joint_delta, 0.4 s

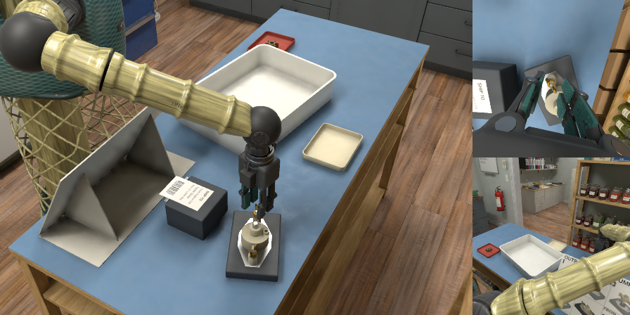R joints 139 59 19 85 -63 -68 -51, 731 -649 100, 0 0 -100, 84 -55 0, 34. Torso joints 580. Base. Camera 799 -1484 989, -11 74 -67, 99 14 0

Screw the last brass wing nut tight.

R469525552499462480066500 B500500500
